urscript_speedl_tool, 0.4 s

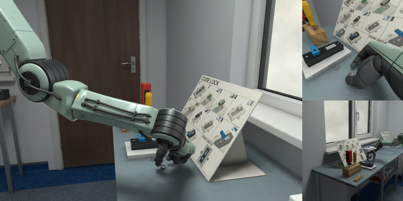R 41 362 674, -36 84 41, 76 0 65, 15, tips 19 32 148, 20 80 150, 8 52 89, -13 48 80. Base. Camera 398, 0 24 97, 100 1 0

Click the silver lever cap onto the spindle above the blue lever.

speedl(in_tool([0.028, 0.002, -0.040, 0.00, 0.00, 0.00]), a=5)
rq_move(222)
set_thumb([0.000, 0.000, 0.000])
set_index([0.000, 0.000, 0.000])
set_middle([0.000, 0.000, 0.000])
set_ring([0.000, 0.000, 0.000])
set_base([0.000, 0.000, 0.000])
